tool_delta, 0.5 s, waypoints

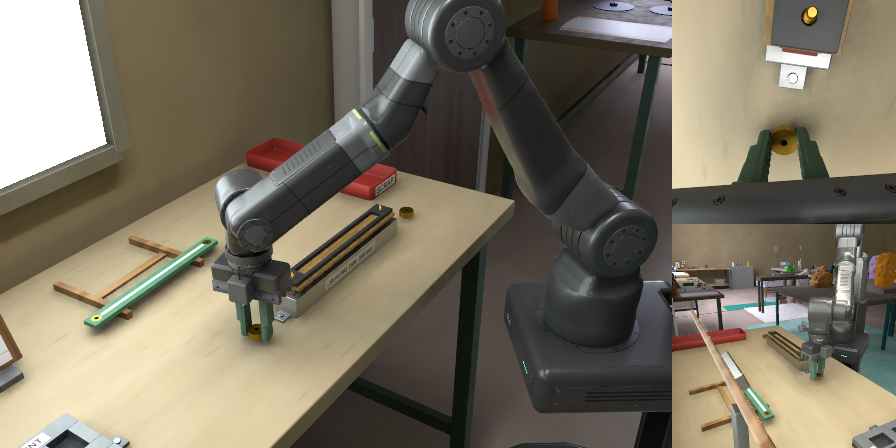R -142 687 896, 0 100 0, 93 0 -37, 25. Base. Camera 705, -1 49 87, 100 3 0

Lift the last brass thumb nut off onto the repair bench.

R500500502500500500519 B500500500
